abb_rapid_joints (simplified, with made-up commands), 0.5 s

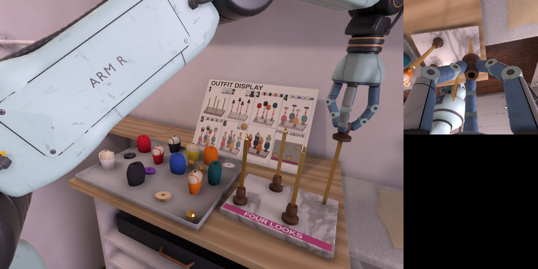R joints 54 43 47 4 88 98, 380 -505 236, -2 0 -100, -88 -48 2, 19, tips 0 -16 147, 15 9 146, -17 10 146. Torso joints 303. Base. Camera -143 -244 385, 93 11 -36, 13 -99 3
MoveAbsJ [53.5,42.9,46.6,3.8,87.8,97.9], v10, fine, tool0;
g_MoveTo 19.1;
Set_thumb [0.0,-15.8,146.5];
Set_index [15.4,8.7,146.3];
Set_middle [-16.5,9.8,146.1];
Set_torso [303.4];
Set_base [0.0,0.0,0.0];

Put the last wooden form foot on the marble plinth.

MoveAbsJ [53.4,42.8,48.6,3.8,85.9,97.8], v30, fine, tool0;
g_MoveTo 4.5;
Set_thumb [0.0,-7.9,143.2];
Set_index [4.1,2.2,140.4];
Set_middle [-3.9,4.3,140.2];
Set_base [0.0,-0.1,0.0];
